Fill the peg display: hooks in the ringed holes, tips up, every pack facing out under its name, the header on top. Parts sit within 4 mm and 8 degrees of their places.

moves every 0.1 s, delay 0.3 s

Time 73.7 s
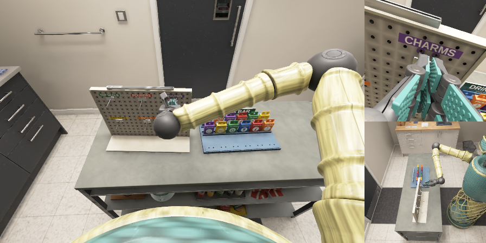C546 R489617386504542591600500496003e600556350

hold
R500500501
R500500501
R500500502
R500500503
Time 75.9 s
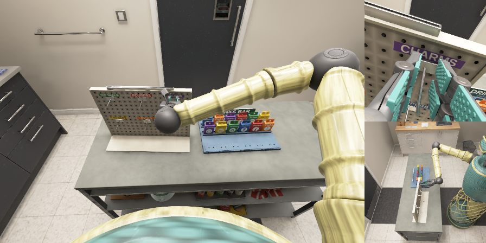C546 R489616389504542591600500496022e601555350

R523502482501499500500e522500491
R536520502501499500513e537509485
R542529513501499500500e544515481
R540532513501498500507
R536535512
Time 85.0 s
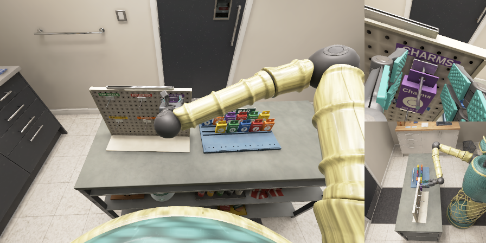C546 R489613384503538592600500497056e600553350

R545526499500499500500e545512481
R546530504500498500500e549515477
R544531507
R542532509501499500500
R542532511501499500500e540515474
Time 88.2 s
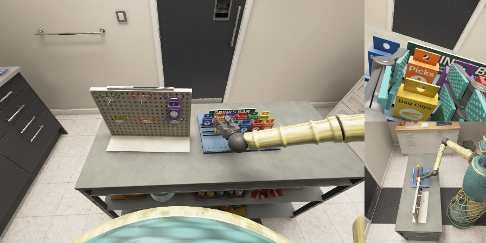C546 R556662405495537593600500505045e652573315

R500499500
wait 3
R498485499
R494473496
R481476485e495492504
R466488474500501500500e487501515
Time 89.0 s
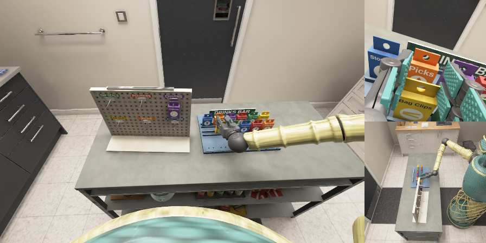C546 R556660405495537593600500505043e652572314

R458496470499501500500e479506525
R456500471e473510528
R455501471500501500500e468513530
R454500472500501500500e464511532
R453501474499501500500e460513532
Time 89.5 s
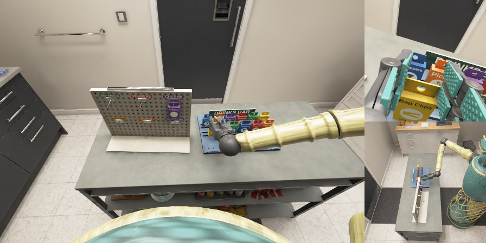C546 R539654392496538592600500504043e644572323

R451501477e456517531
R451502480500501500500e454519530
R451501481500501500500e449517529
R450503484499501500500e448518526
R448503487e446519523
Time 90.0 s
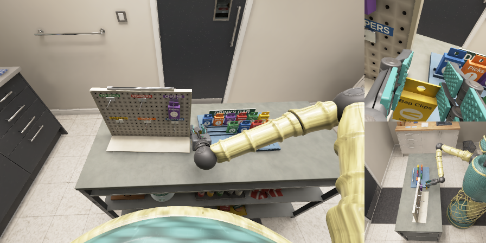C546 R513655379498539592600500503043e622580340

R447503491500501500500e445519521
R448503494e444515518
R448503496499501500500e446515514
R447502497e447514511
R447501498e447514508
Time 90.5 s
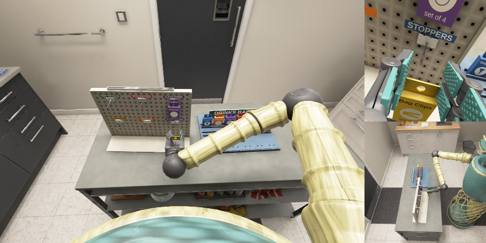C546 R488656373499540592600500501043e599588351

R447500499500500500500e449512506
R447499499499501500500e449510504
R447499500e450508502
R447498500e451507500
R448497501500500500500e452506498
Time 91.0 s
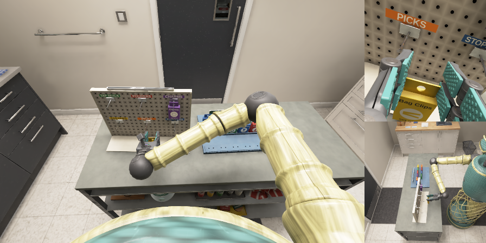C546 R459657373501541591600500499043e569595357

R447496502e452505496
R447495502499500500500e453504494
R448495504499501500500e454502493
R452495507e458502492
R468497513
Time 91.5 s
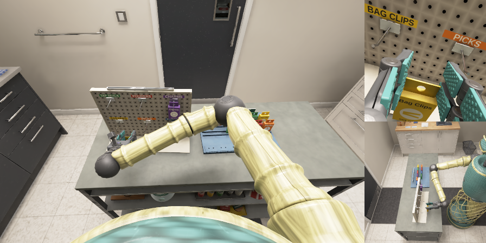C546 R427656374503543590600499497043e537600356

R484497518
R495498514
hold
hold
hold
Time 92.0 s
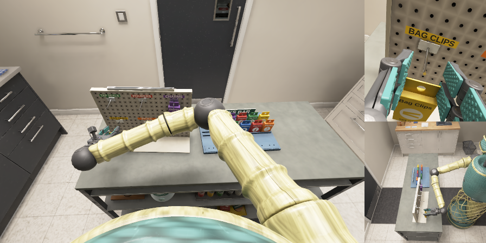C546 R412654380504543590600500496043e523599354

hold
hold
R502500501
hold
hold
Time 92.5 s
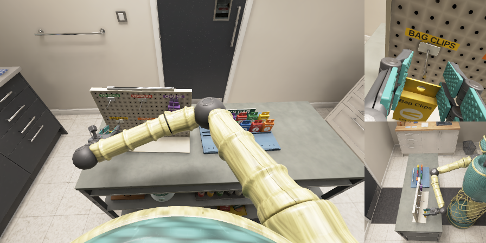C546 R412654380503543590600500496043e524599354

hold
R500500507
R501501514
R501502515
R501503512
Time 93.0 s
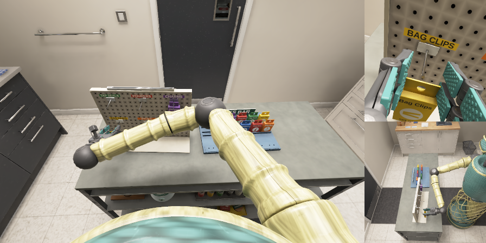C546 R412654382503543590600500497043e525599354

R500503511e503503500
R500504512501500500500e501506499
R500503514502500500500e501501500
R501501515503500500500e499499500
R501499515504500500500
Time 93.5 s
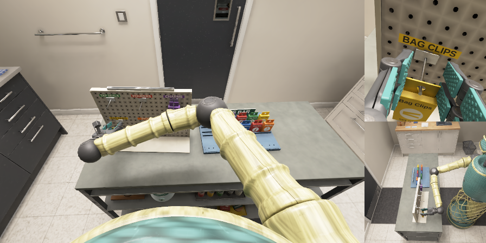C546 R413656389504542591600500496043e526600354

R500500513504500500500
R500500510503500500500
R500500506502500500500
R500500503
R500501502501500500513
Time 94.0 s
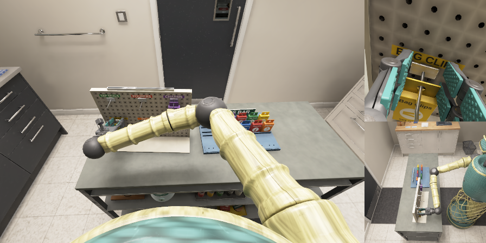C546 R413656397504537593600500496043e525599354

hold
hold
hold
hold
hold
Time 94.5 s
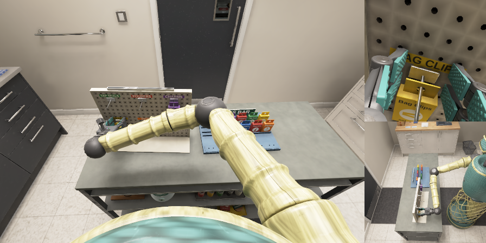C546 R413657398504535594600500496056e525599354

hold
hold
R500500499
R499500499
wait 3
R500493485499500500500
R500486469497500500500
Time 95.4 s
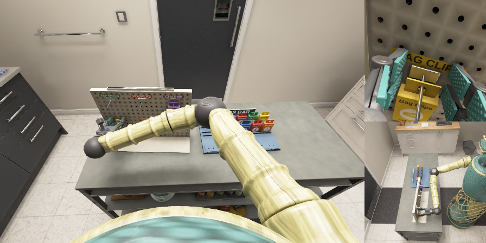C546 R413657398504535594600500496056e525599354

R500480457495500500500e501497501
R505479454495500500500e503499501
R523486465497500500500e520497505
R542494479499499500500e537496508
R554500490e547497508
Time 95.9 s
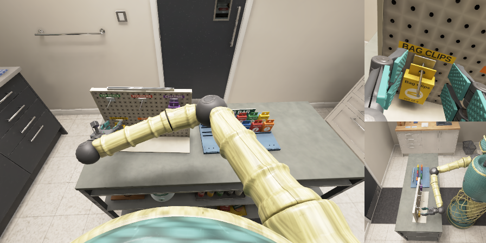C546 R414649381503541591600500496056e526597355

R557502494e552496507
R557504496500500500500e553494505
R556504497e553493503
R557505498501500500500e553495500
R558505498e555494498
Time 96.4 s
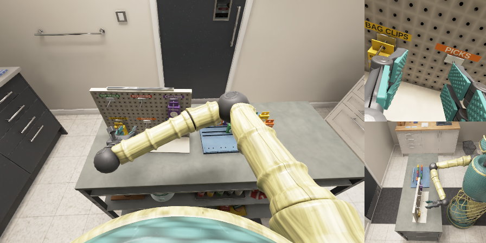C546 R437648374502542591600500498056e544596358

R557505500500500499500e554494495
R556505501500499499500e555492492
R556506501e556490490
R556506502501500500500e556489488
R556506504501500500500e556490484
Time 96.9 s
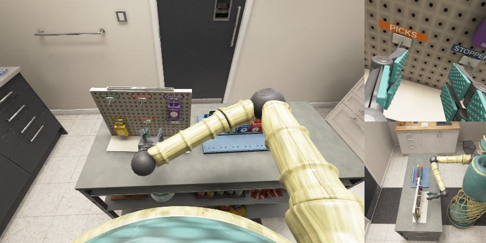C546 R471652373500541591600500500056e580591356

R555506506e556490481
R554508507500499500500e556490477
R554509508e555490474
R554508510e554488472
R554508511501499500500e551488469
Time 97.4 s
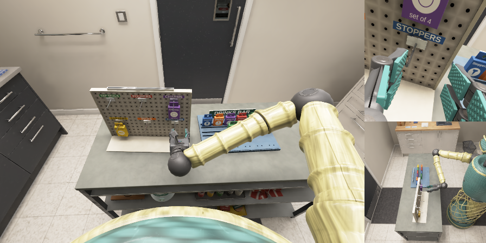C546 R498655375499540592600500501056e604586349

R553508512e551489466
R554508513e549488464
R553507513500499500500e544487463
R553505515e543489460
R553505515
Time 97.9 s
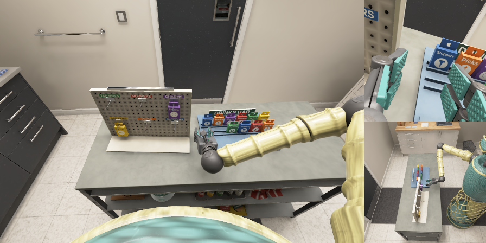C546 R531660382497539592600500503056e638579328

R552505516500499500500
R552503518501499500500e531492461
R550503517e528496462
R541501514
R530500510
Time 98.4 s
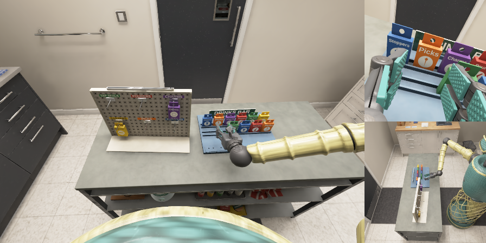C546 R558662389495538592600500505056e655574311

R514500506
hold
R499500500
hold
R499499501
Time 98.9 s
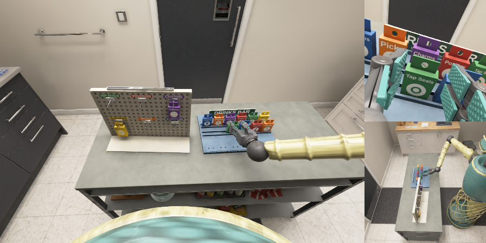C546 R574663395495537593600500505056e665572297

R498499511500499500500
R498499521500499499497
R498499525
R498499521
R499499512
hold
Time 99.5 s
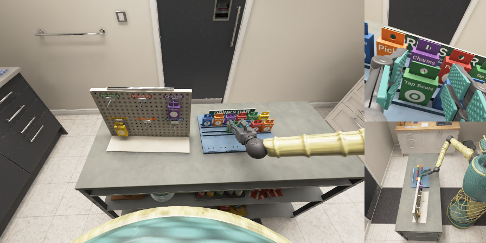C546 R574663400495537593600500506053e663571300

hold
R500500500501500500488
hold
R499500500500500500500
hold
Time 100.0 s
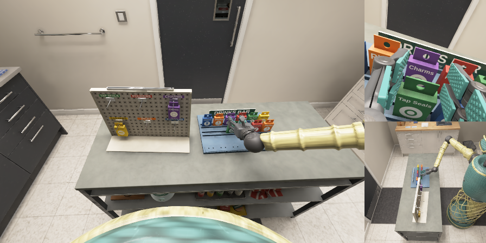C546 R574663405495537593600500506052e661570303

hold
hold
R498484498e504494494
R493470496e505487492
R478471488e498488502
R461481479499501500500e487494517
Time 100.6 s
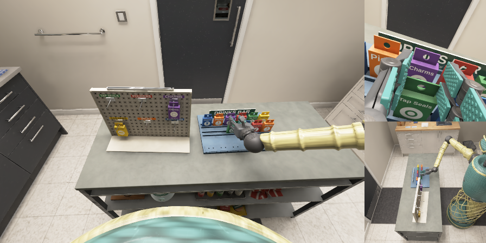C546 R574663405495537593600499506043e661570302

R453486476e480497526
R451489475e476499530
R451490475500501500500e473501533
R450489476e469502535
R449489478499501500500e464501537
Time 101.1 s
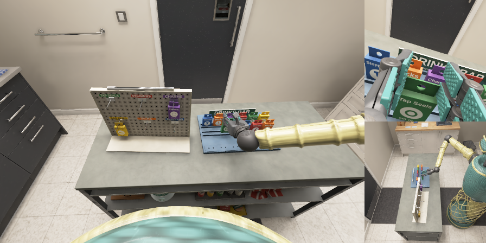C546 R557650396496538592600500505043e655566310

R449490479e461502537
R449489480e459503536
R449489480500501500500e454503537
R449488482e449503536
R447488484499501500500e449505533
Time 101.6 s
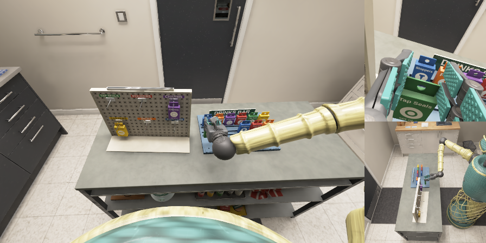C546 R530645384497539592600500503043e636567330

R447489486e447508529
R448488488e445505527
R448487491500501500500
R446486493e443504523
R445489494e445508519
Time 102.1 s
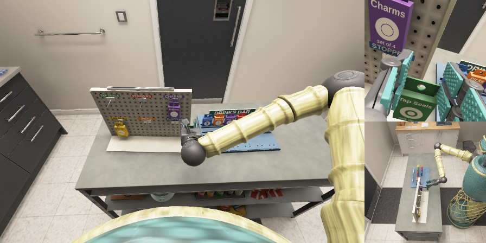C546 R504638376499540592600500502043e614568345

R446486497500501500500e445503515
R447486499e446500512
R446486499499500500500e449499509
R446486499499500500500e448499506
R446486499e449501504
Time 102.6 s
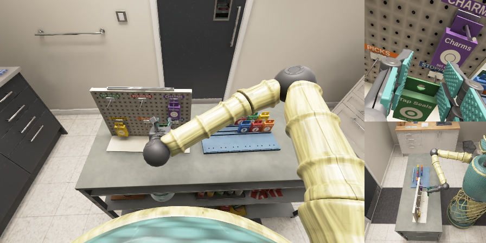C546 R472631372501541591600500499043e577571358

R447487500500501501500e450500502
R447486501e451498500
R446486501500500500500e452497498
R446486502e452498495
R447485504500500500500e455496494
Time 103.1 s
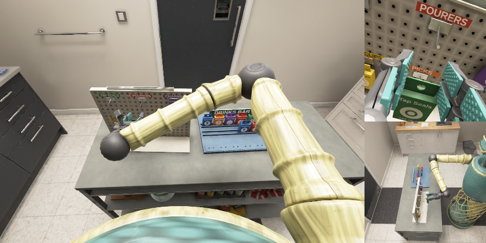C546 R443624373502542591600500497043e549570360

R451487507e459500493
R466489514500500501500e475495495
R483495518e491496498
R495498514
hold
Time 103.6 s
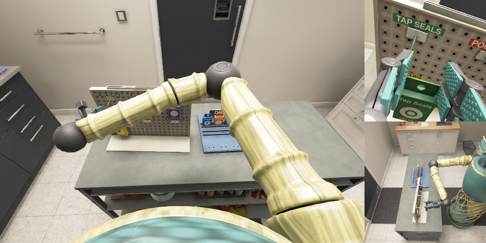C546 R415616376503543590600500496043e526569357

hold
hold
R501500505
R501500511
R501501512
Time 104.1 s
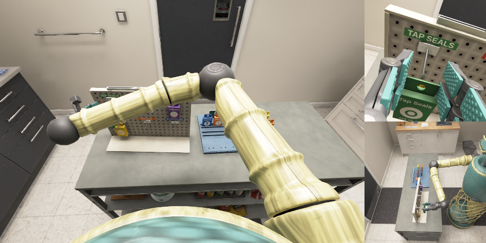C546 R412616380503543590600500497043e525569357

R501503511500500499500
R500504511
R500504512501500500500
R501503514502500500500e501503502
R501501516503500500500e501502502
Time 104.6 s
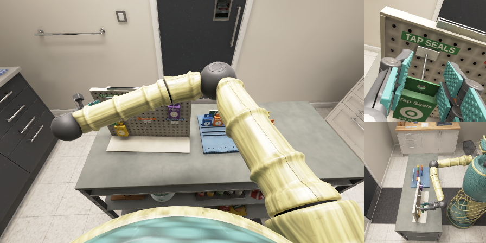C546 R413617385503543590600500497043e526568357

R501500516504500500500e500499500
R500500515504500500500e501498500
R500500511503500500500e500501500
R500499507503500500500
R501500504
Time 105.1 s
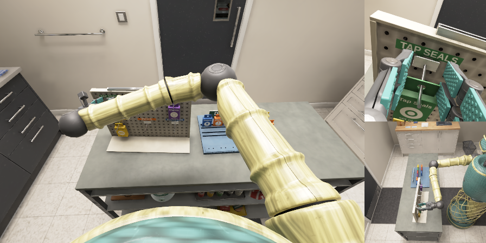C546 R413618394504538592600500496043e527569357

R500502502501500500513
hold
hold
hold
hold
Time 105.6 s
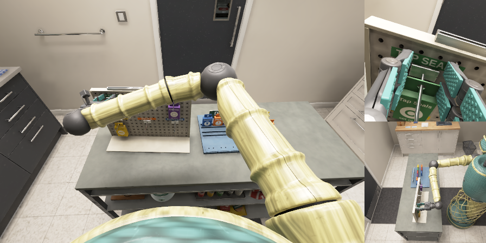C546 R413618397504535594600500496053e527569357

hold
R500493485498500500500
R500486470496500500500
R501481457495500500500e498492499
R506482454495500500500e501496500
R523495465e515500503
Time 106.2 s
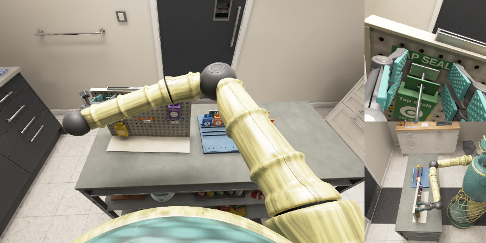C546 R413617394504536593600500496056e527568357

R541509480499500500500e532499506
R551519490e537483505
R554519494500500500500e536463502
R554519495500500500500e538472501
R554518496e544492502
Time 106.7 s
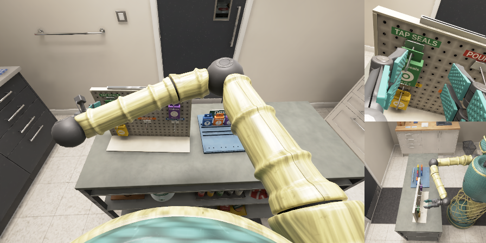C546 R422613375502542591600500497056e534565359

R554519499e547501502
R555519501500500500500e546502499
R554517501e550501498
R554516501500500499500e552501496
R554515503500500499500e550501493
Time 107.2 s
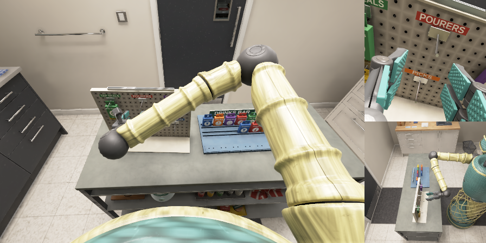C546 R451623373501541591600500498056e555557359

R554516504500499500500e552500490
R553514505e551498487
R553514506e552498485
R553514507500500500500e553500482
R553513508e553497480
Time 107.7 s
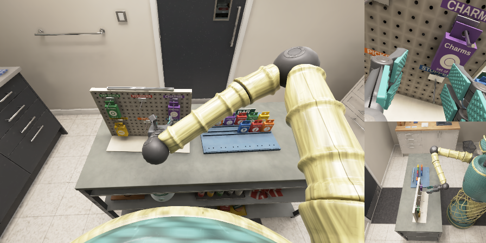C546 R483633374499540592600500501056e589556354

R554514508500499499500e553497476
R552513509e551498474
R552514509e551501471
R552514510501499500500e551501468
R553514510e547500466
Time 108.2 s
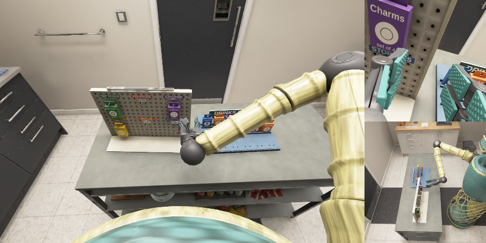C546 R512640378498540592600500502056e618556342

R552513510e544501465
R551514511
R551515511500499500500
R552515512e538503461
R552515511e535506461
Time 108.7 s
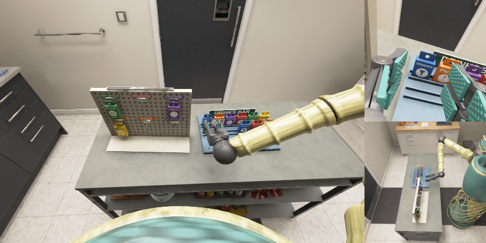C546 R541648384497539592600500503056e643556323

R552515512e530506463
R551515512501499500500e528506463
R551514513e525507464
R549514512e522507467
R540512510
